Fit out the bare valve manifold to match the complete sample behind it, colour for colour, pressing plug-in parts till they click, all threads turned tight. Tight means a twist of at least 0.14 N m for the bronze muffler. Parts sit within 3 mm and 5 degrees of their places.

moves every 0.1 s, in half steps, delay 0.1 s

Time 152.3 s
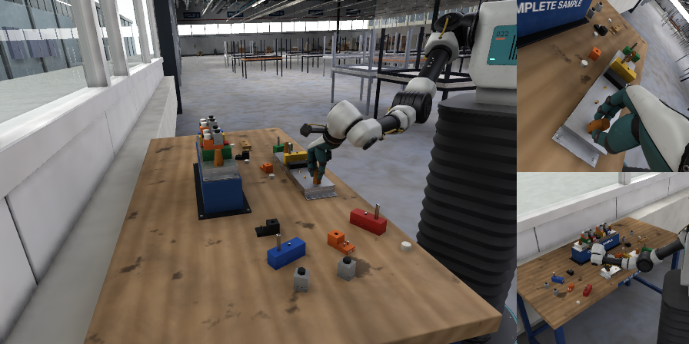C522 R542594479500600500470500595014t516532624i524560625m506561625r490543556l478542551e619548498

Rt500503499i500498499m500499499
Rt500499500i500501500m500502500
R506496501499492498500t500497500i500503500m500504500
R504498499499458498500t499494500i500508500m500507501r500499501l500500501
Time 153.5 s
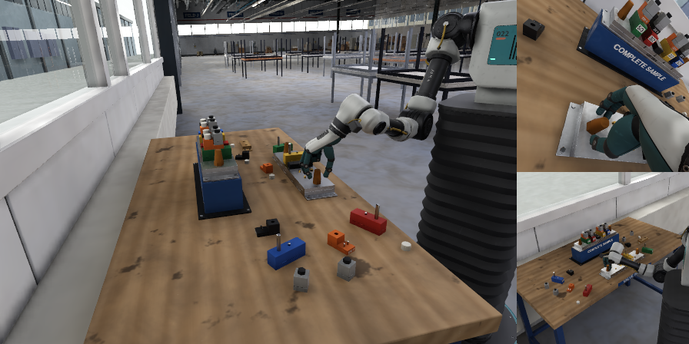C522 R543594479500600500400500499033t515522624i524571626m506571626r490541564l478539557e633568518

R502496499500392500500l501500502
R503496500499392498500r500499501
R503496500499392498500l500500502
R502496499497392500500l500500501
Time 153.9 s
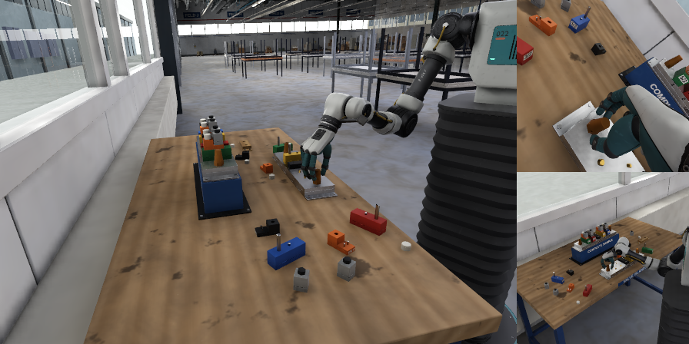C522 R543594479500600501426501432033t515522624i524571626m506571626r490540566l479539559e627568534

R502496499498392497500
R502494499498392497500
R502494499499394498500
R503496500499394498500
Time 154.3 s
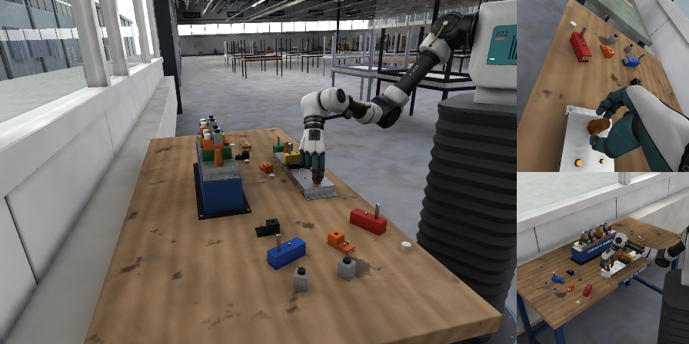C522 R543594479500600501491501400033t515522624i524571626m506571626r490540566l479539560e613560540

R504494499499400498500
R504492499498432497500
R504492499499470498500
hold
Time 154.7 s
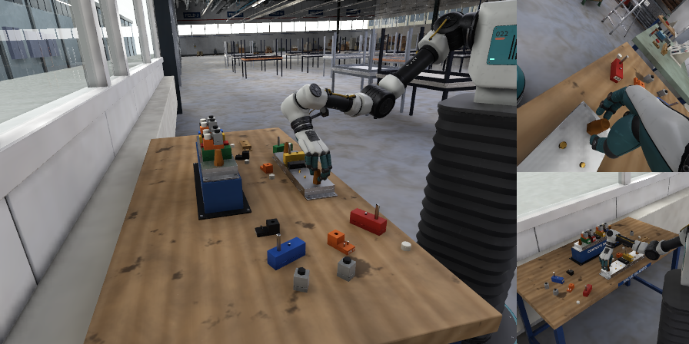C522 R542594479500600500546500411033t515522624i524571626m506571626r490540566l479539560e602548529

hold
hold
Rt500505500i500494500m500495500
hold
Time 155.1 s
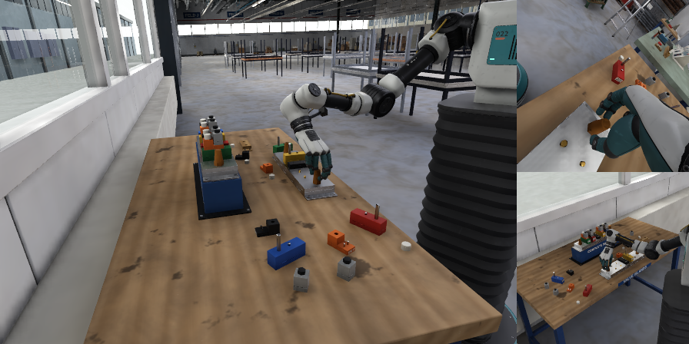C522 R543594480500600500547500412033t515523624i524571626m506571626r490540566l479539560e602547528

Rt500505500i500494500m500495500
Rt500505500i500494500m500494500
Rt500504500i500494500m500495500
Rt500504500i500494500m500494500
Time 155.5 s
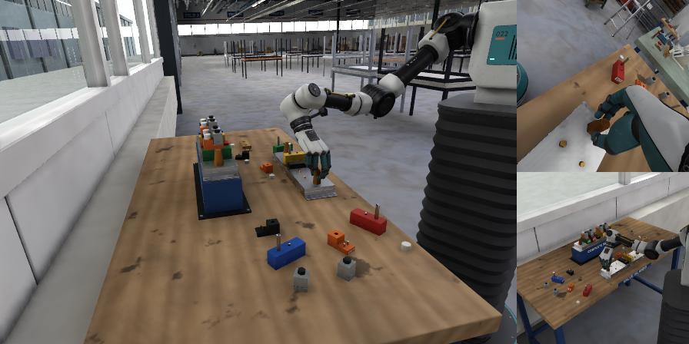C522 R543594479500600500547500412019t515529625i524562626m506563626r490540566l479539560e602547528

Rt500501499i499498499m500499499
Rt500509497i499496498m500496497r500500499l500500499
Rt501517494i498492497m500492496r500500497l500500497
Rt502523492i498489496m500489495l501500497
R503496500500518500500t502521493r500500497
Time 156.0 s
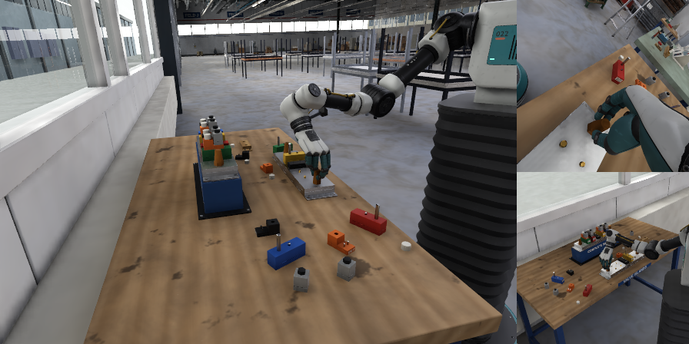C522 R543594479500600500547500412015t515531624i524560625m506561625r490540565l478539558e602547528

R503496500501554502500r500500497l501501498
R503496500501588502500l501501498
R503498500500604500500r500500497l500500498
R503498500500608500500r500500497l500500498
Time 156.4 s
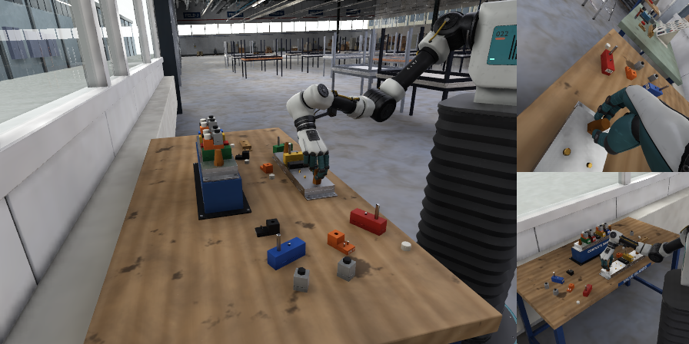C522 R543594479500600501517501401014t515532624i524560625m506562625r490540561l479540555e607554535

R503498500500610500500
R503498500501610502500r500501498l500501498
R503496500501610502500
R503496500503610500500
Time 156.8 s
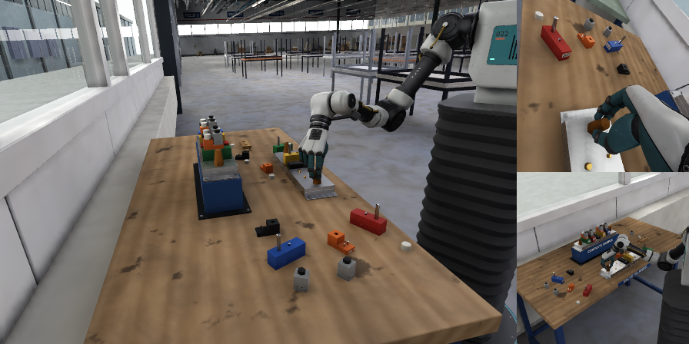C522 R543594479501600500446500416014t515532624i524560625m506562625r491540558l479540553e620565540

R501496502502608499500t503520493m499488495r499501499l500501499
R501496502503610500500
R504496502503608500500
R504496502503608500500t501515495i498492497m500492496r500501499
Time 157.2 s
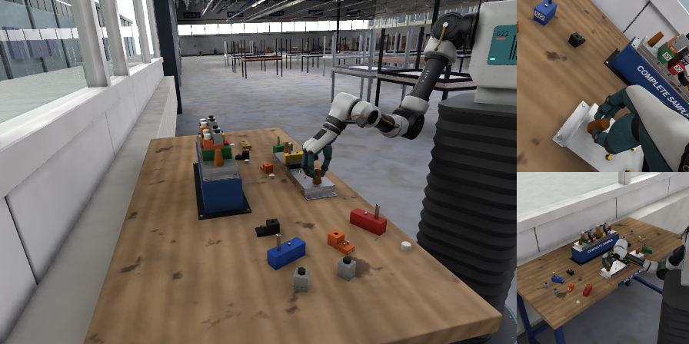C522 R542594479501600499403501475014t516532624i524560625m506561625r490541557l478541552e631569526

R504496502503610500500t501516495i498491497m500491496
R504496502502610499500t501518494i498490497m500490496r500502499
R504496502502608499500t501520493i498489496m499489495
R504496502502608499500
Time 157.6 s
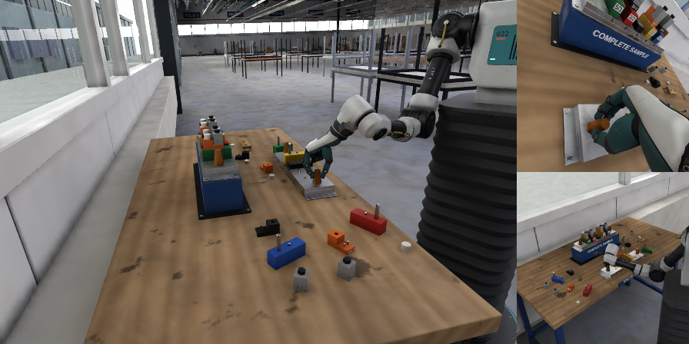C522 R542594479501600499412501547014t516532624i524560625m506561625r490542556l478542551e630564510

R504496502502608499500
R504496502502594499500
R504494502502556499500
hold
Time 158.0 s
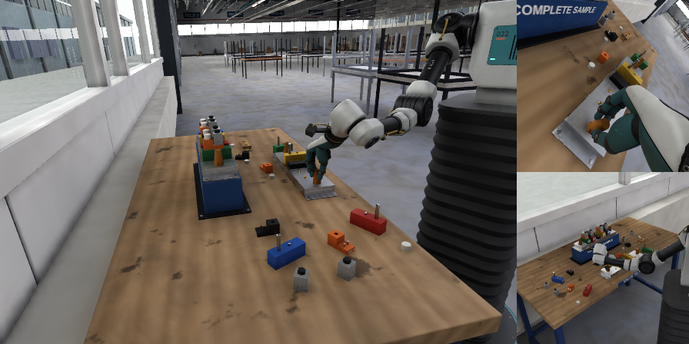C522 R542594479500600499464501593013t516532624i524560625m506561625r490543556l478542551e620550499

hold
R507496502500500500500
hold
hold
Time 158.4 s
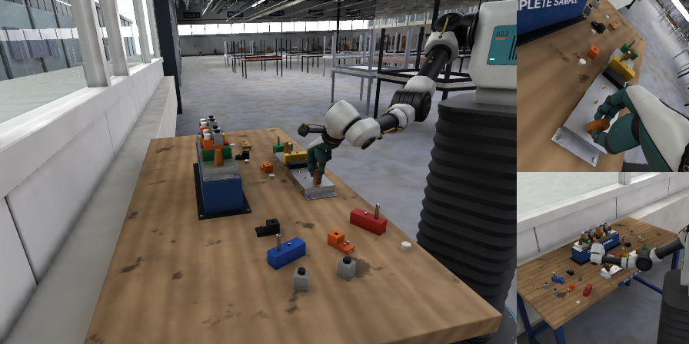C522 R542594479501600500473500596013t516531624i524560625m506560625r490543556l478542551e618547498

R504496502t501518494i498491497m500492497
Rt500508498i499496499m500497499
Rt500499500i500501500m500501500
R504496502498492501500t500497500i500503500m500503500
R503498500498460501500t500496500i500505500m500505500
R502498499500424500500t499492500i500510500m500509500r500498503l500499502
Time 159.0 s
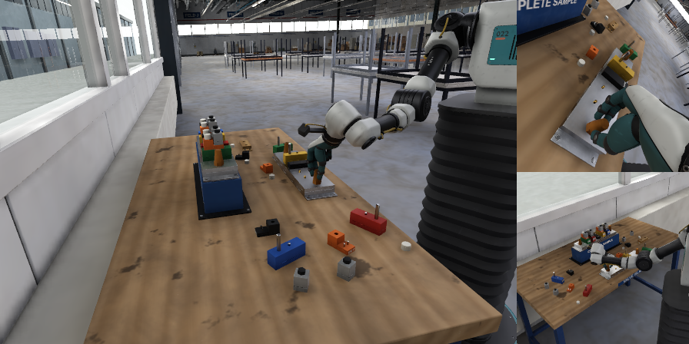C522 R542594479500600500472500596018t517529624i524561625m506561625r490543556l478542551e618547498

R504498499500400500500r500497504l500498505
R503496500500394500500t499496500r500498506l500499504
R503498500498390501500m501502501r500500504
R502498499498390501500r500500503l501500502
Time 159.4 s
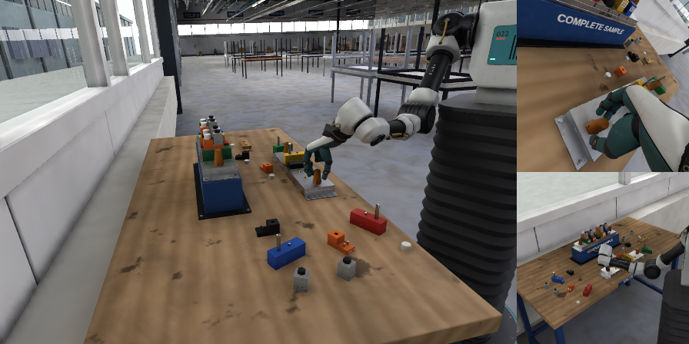C522 R543594479501600500423501564034t516522624i524571625m506570625r490540560l478540555e628561507

R502496499498392501500i499500500r500500502
R502496499500392500500r500500502l500500502
R503496500500394500500r500500502l500500502
R503496500498392501500r500500502
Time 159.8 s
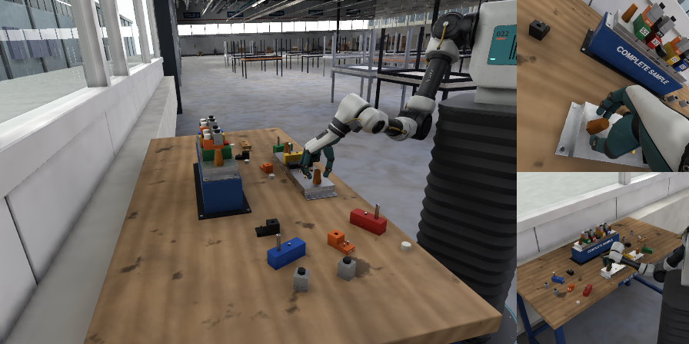C522 R542594479501600500400501494035t515522624i524571625m507571626r490541564l479540557e632568521

R503496500497392500500
R502496499497392500500
R502496499499392498500l501499501
R502496499499392498500
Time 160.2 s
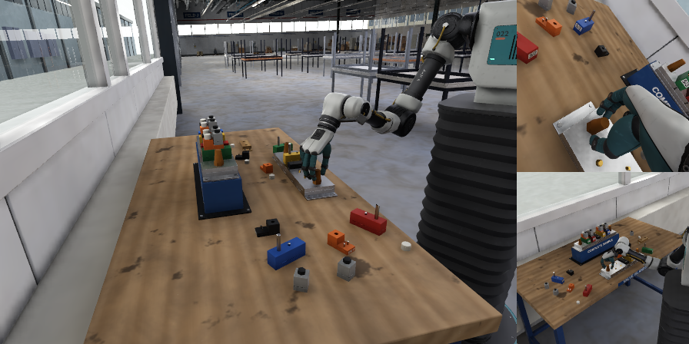C522 R542594480500600501424501436034t515522624i523571625m507571626r490541565l478540559e624567536

R502496499499392498500
R503496500499392498500
R503494500499394498500
R503494500498396497500
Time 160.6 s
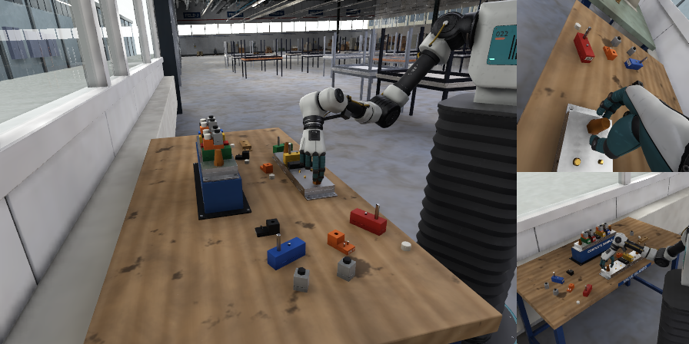C522 R542595479499600501496501400034t515522624i523571625m507571626r490541566l479539560e611558538

R503492498498428497500
R506492498499466498500
hold
hold
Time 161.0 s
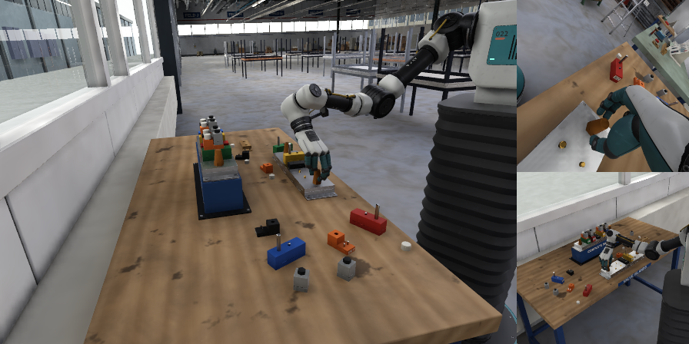C522 R542594479500600500545500411034t515522624i523571625m507571626r490541566l479539560e602548529

hold
R502496499500500500500t500505500i500495500m500494500
hold
Rt500505500i500495500m500494499
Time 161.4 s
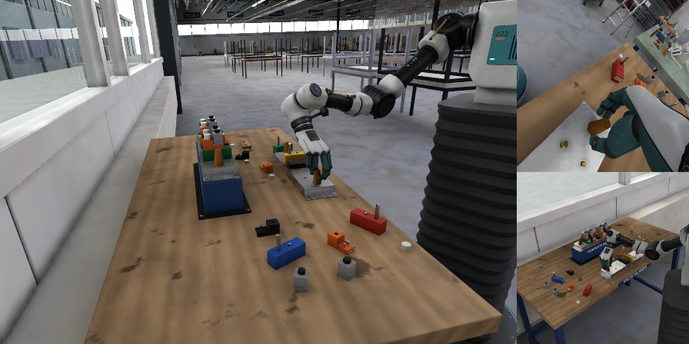C522 R543594480500600500545500411032t515523624i523570625m507570626r490541566l479539560e602548529

Rt500504500i500495500m500494499
Rt499504500i500495500m500494500
Rt499504500i500495500
Rt500505500i500495500m500501500
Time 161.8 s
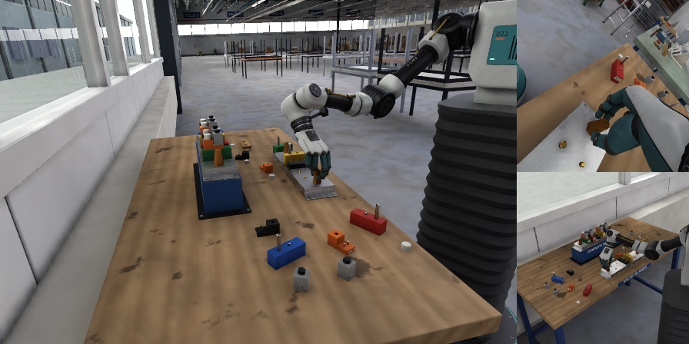C522 R542594479500600500545500411019t515528624i523563625m507562625r490541566l479539560e602548528

Rt500499500i500495500
Rt500504499i500498500m500496499
Rt501513496i499495498m499491497r500500498l500500498
Rt502518495i499493497m499490497r500500497
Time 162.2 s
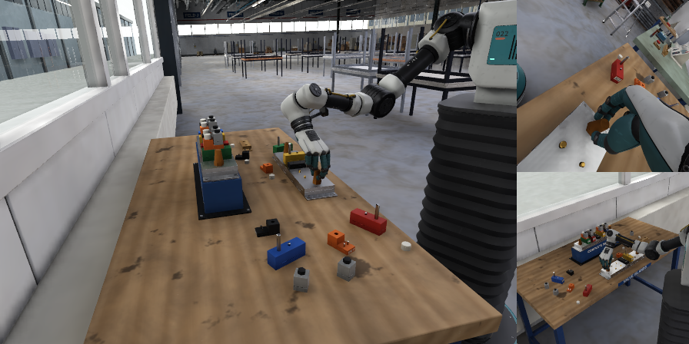C522 R543594479500600500545500411017t515529625i524560626m507562625r490541566l479539560e602548528

Ri499493497l501500497
R501498502500514500500t502517495i499492497m500491497r500500497
R501498502500550500500m500491496r500500497l501501497
R501498502501584502500t501518494i498491497m500490496
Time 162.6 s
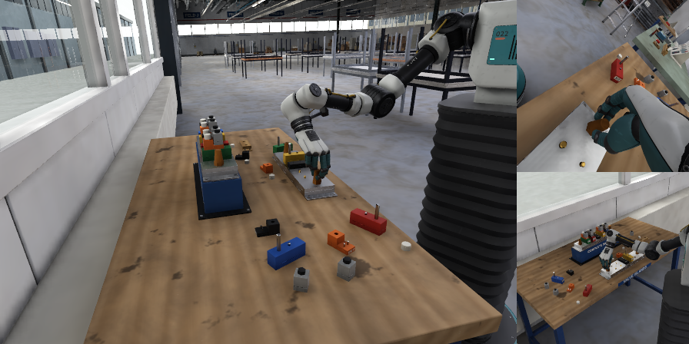C522 R542594479500600500543500410014t515531624i524560625m506561626r490540563l479539557e602548529

R504498502501602502500t501520493i498490497m499489495r500500497l500500498
R504498502500608500500t502522492i497489496m499487494l500500498
R503498500500608500500r500501497l500500498
R503498500500608500500t503522492l500501498
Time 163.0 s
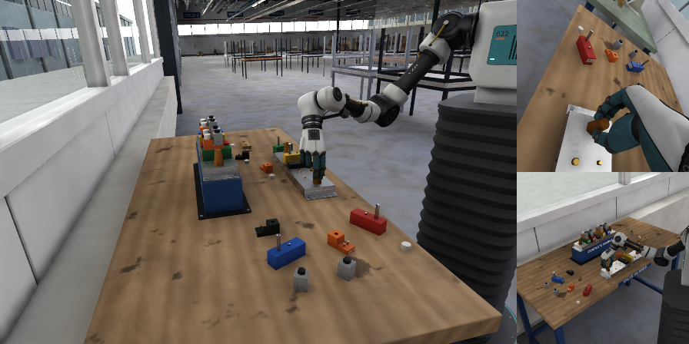C522 R542594479500600500481500402014t515532624i524560625m506561626r490540559l479540554e613560540

R503498500500610500500
R503498500500608500500r499501499l500501499
R503498500501608502500
R503498500503608500500
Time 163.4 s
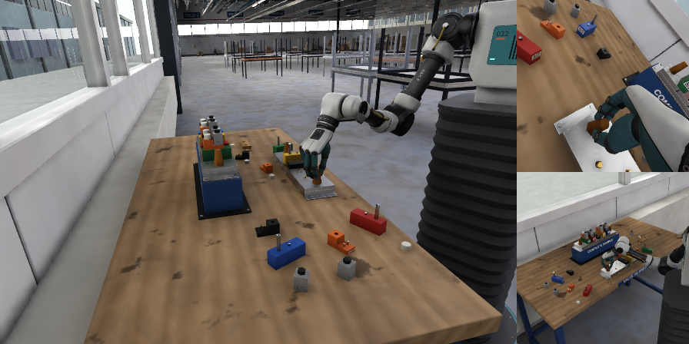C522 R542594479501600499420500440014t515532624i524560625m506561626r490541557l479541552e626568534

R503498500503608500500r500501499l500501499
R503498500502608499500
R503498500502608499500
R503498500502608499500
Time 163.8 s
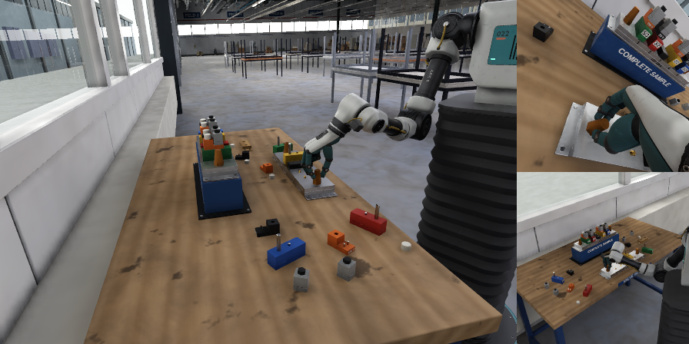C522 R542594479501600499400501510014t515532624i524560625m506561626r490542556l478542551e632568518

R503498500501608502500
R503496500501606502500
R503496500500608500500
R504496502500596500500
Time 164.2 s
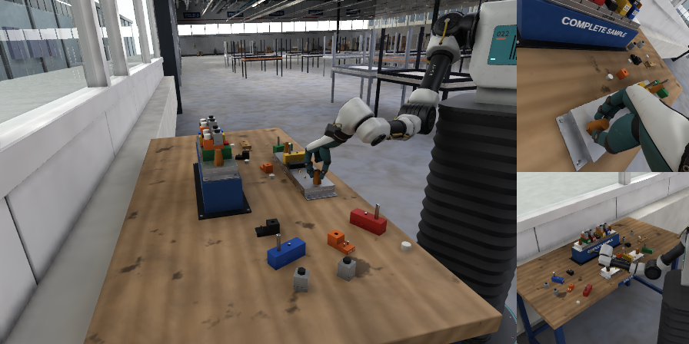C522 R542594479500600499433500574014t515531624i523560625m506561626r490543556l478542551e626558504

R504496502500560500500
hold
hold
hold
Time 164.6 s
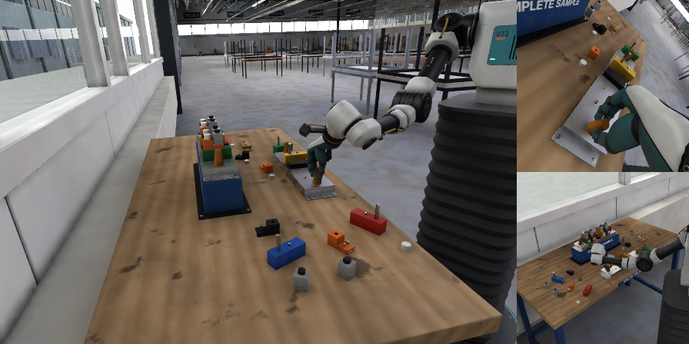C522 R542594479500600500471500596014t515531624i523560625m506560626r490543556l478542551e618548498

Rt501515495i499493497m499492496
R503496500t500504499i500498499m500498499
Rt500499500i500502500m500502500
R503496500500492500500t500497500i500504500m500504500
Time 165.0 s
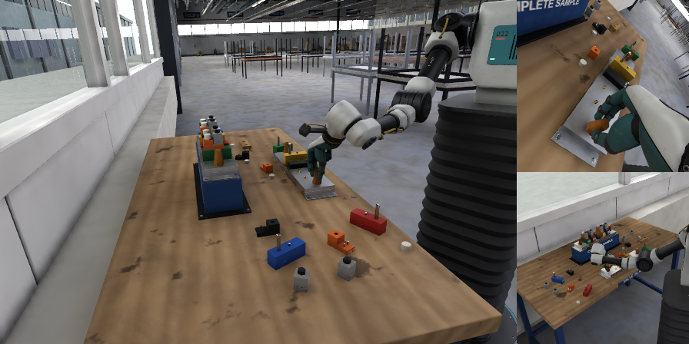C522 R542594479500600500471500596015t515530624i524560625m506561625r490543556l478542551e618548498

R503498500500458500500t500494500i500507500m500508500r500500501l500500501
R502498499500420500500t500491500i500510500m500510500r500500503l500498504
R503498500500398500500t500494500m500507500r500499503l500499503
R503496500498394501500t500498500i500504500r500498507l501498505
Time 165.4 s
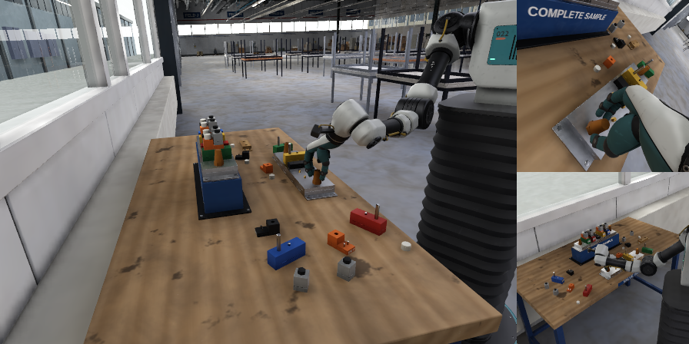C522 R542594479501600500440501580032t515523625i524569625m506570625r490542558l478541553e623554502

R503496500498394501500l500500503
R503496500500392500500r500500504l500500503
R501496502501392502500r500500502l500500502
R502498499498392501500r500500502
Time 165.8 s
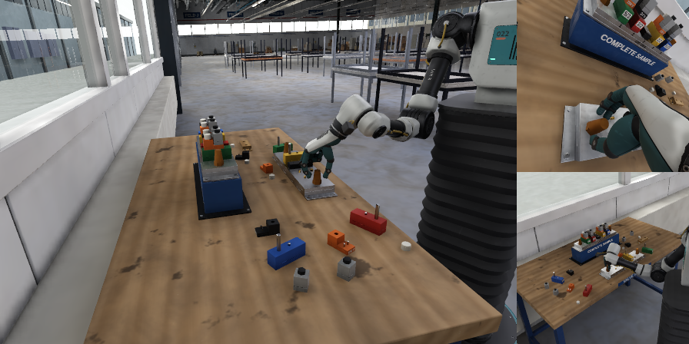C522 R542594480501600500402501519034t515522625i524571625m506571625r490541564l478540557e632566514

R502496499498394501500
R502496499500394500500l501500501
R503496500500394500500
R503496500499394498500
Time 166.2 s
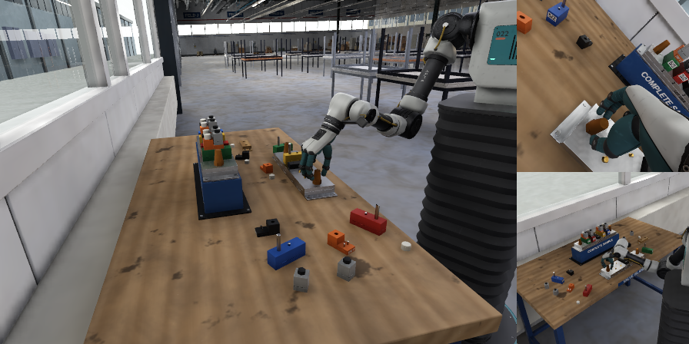C522 R542594479500600501414501449034t515522625i524571625m506571625r490541566l478540559e629569530

R503496500499392498500l500499501
R502496499498392497500
R502496499498394497500
R502496499499394498500
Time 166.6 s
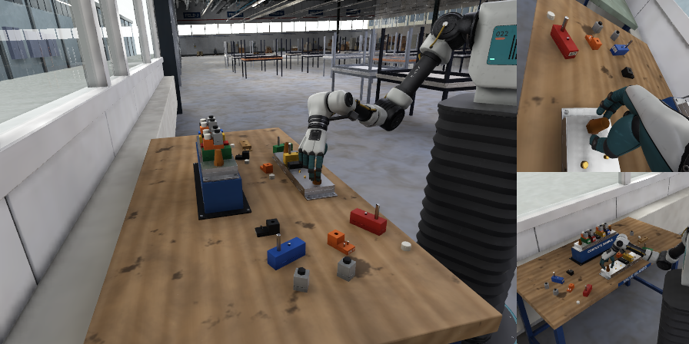C522 R542594479500600501471501404034t515522625i524571625m506571625r490541566l478539560e617563540

R503496500499394498500
R503494500499402498500
R504492499498432497500
hold
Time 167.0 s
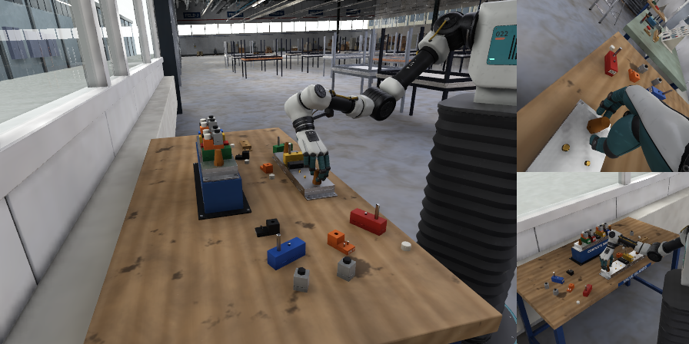C522 R542595479499600501538501408034t515522625i524571625m506571625r490541566l478539560e604551532

R504494502500494500500
R504496502
hold
Rt500506500i500496500m500495500
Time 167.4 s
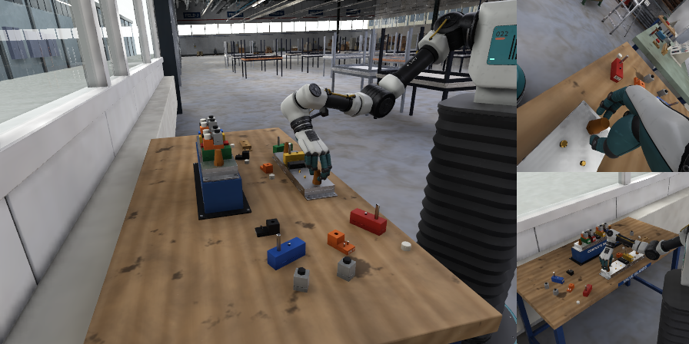C522 R542594480500600500544500410034t515522625i524571625m506571625r490541566l478539560e602548529

hold
Ri500496500m500495500
Rt500505500i500496500m500495500
Rt499505500i500496500m500495500
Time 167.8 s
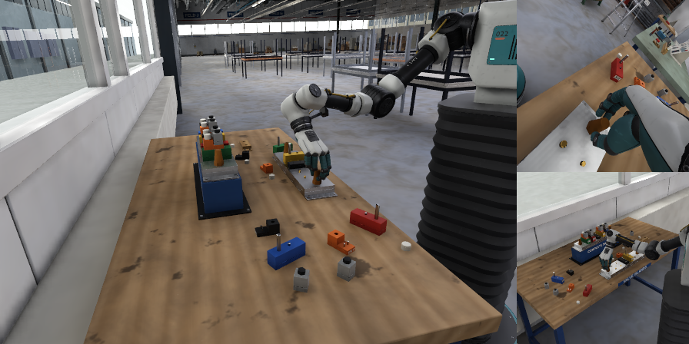C522 R542594479500600500544500410024t516528625i524567625m506566625r490541566l478539560e602548528

Ri500496500m500495500
Rt500499500i500496500m500495500
Ri500496500m500499499
Ri500495500m500500499
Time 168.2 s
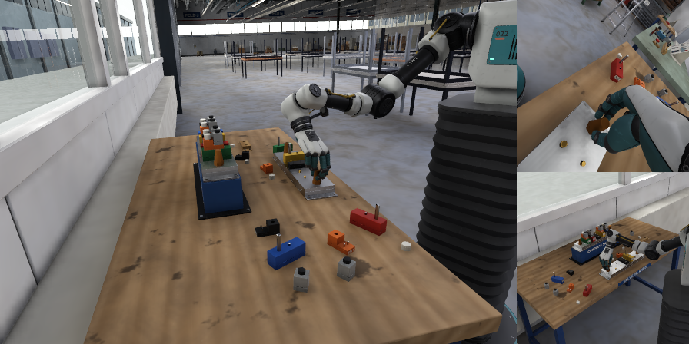C522 R542594479500600500544500410017t515530625i524563625m506562626r490541566l478539560e602548529

Rt500505499i500499500m500497499
Rt501514496i499496498m500492497r500500498l501501498
Rt501519494i498493497m500490496r500500497
R501496502500518500500t501517495i498492497l501500497
R501496502500554500500r500500497l501500497
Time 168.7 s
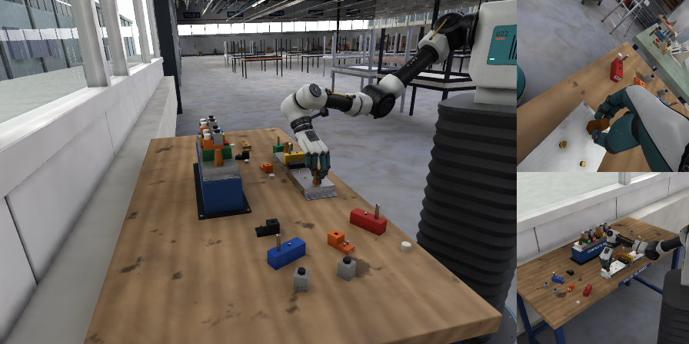C522 R542594479500600500544500410015t515531624i524561625m507561625r490541564l479540558e602548528

R501496502501586502500m499490496r500500497
R503496500501602502500t502519494i498491497m499489496r500500497l500500498
R503496500500606500500t502521493i498490497m499487495r500500497l500500498
R503498500500606500500t502521492i498489496m499487494l500500498
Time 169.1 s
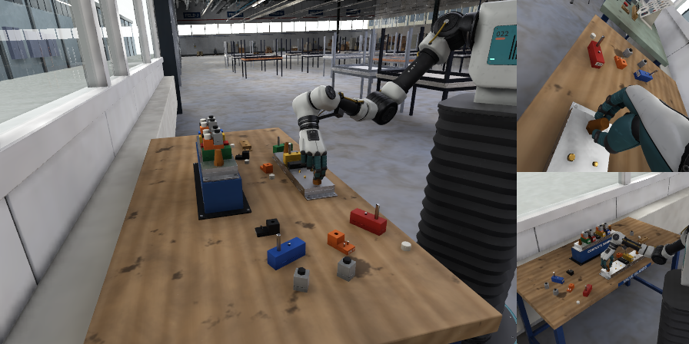C522 R542594479500600501497501400014t515532624i524561625m506561626r490540561l479540555e610558538

R503498500500606500500r500501497l500501498
R502498499501608502500l500501498
R502496499501608502500
R501496502503606500500r499501499l500501499
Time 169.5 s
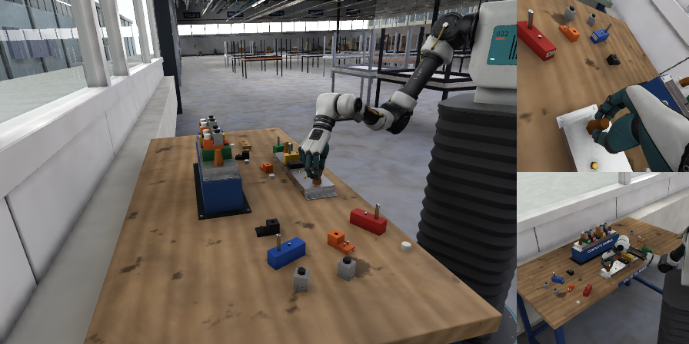C522 R542594479501600500431501428014t515532624i523561625m506561625r490541558l479540552e623567537

R501496502502606499500
R501496502502608499500t501520493i499491497r500501499l500501499
R501496502503608500500t501521493i499490497r500501499
R503496500503608500500t500516495i499493498m500491496
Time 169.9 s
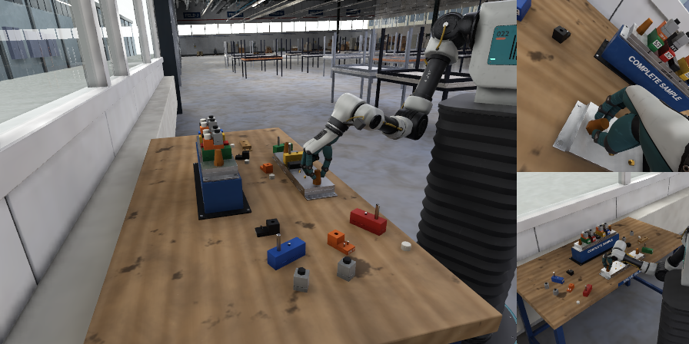C522 R542594479502600499400502492014t515532624i523561625m506560625r490542557l478541551e632569522

R503496500503606500500t501518494m500490496r500501499
R501496502501606502500t501520493i498492497m500489495
R501496502501606502500t502523492i498491497m499488495
R500496500500606500500
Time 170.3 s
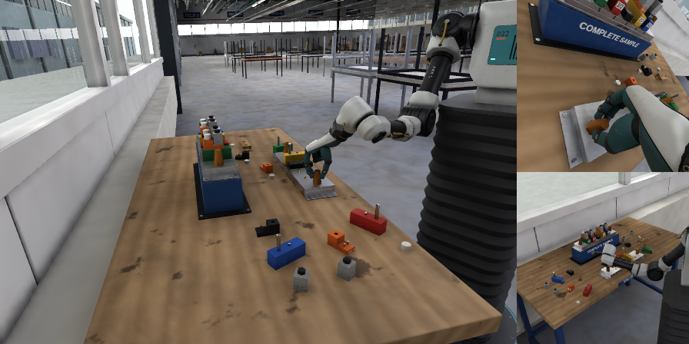C522 R542594479501600499421501561014t515531624i524560625m506560625r490543556l478542551e628561508

R501494502502590499500m499488494
R502494503502554499500
R504494502500520500500
hold
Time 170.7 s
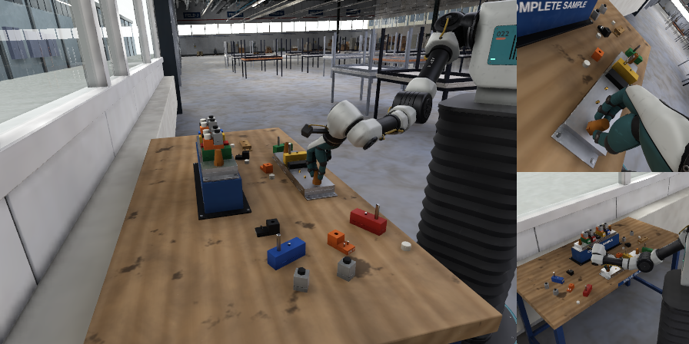C522 R542594479501600500468500595014t514531624i524560625m506560625r490543556l478542551e619548498

hold
Rt502514496i499495498m500493497
R503496500t500502500i500499500m500499500
Rt500498500i500502500m500502500
R503498500500492500500t500497500i500504500m500504500
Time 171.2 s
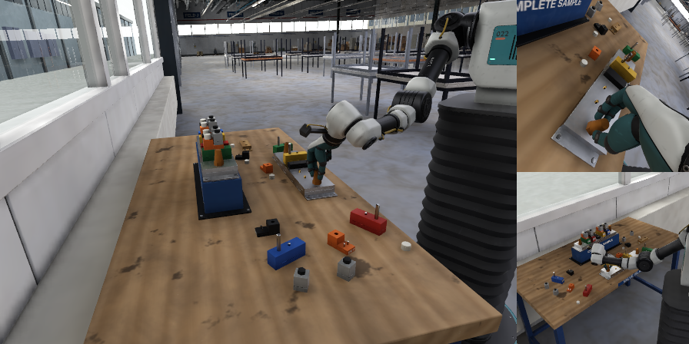C522 R542594479500600500470500595015t514530625i524561625m506560625r490543556l478542551e618548498

R503498500500460500500t500493500i500508500m500509500r500499501l500499501
R503500500500422500500t501492499i500509500m500510500r500499502
R504498499498398501500t501494499m500507500r500499505l501498505
R506496501498390501500t501498500r500499504l501499504
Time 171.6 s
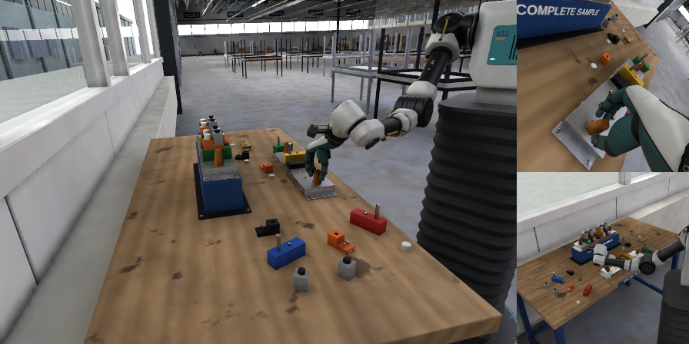C522 R542595479501600500447501585030t514524625i524568625m506569625r490542557l478541551e623554502

R503496500498390501500r500499507l501498504
R501498502500388500500l501498503
R500496500500388500500t500501500r500499504
R502496499500390500500l500500502
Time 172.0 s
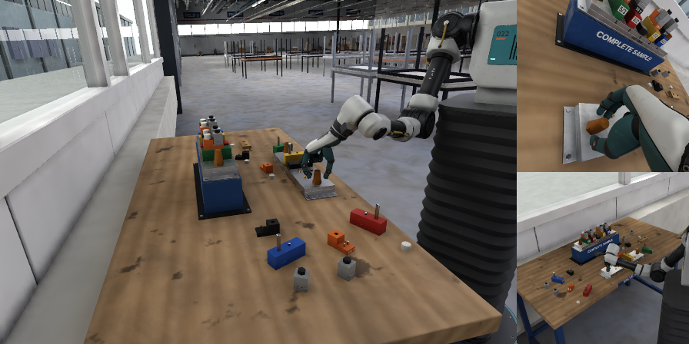C522 R542595479501600500403501525035t515522624i524571625m506572625r490541564l479538557e632566515

R502496499498390501500r500500501
R503498500498388501500
R503496500497388500500l500501501
R504496499499390498500
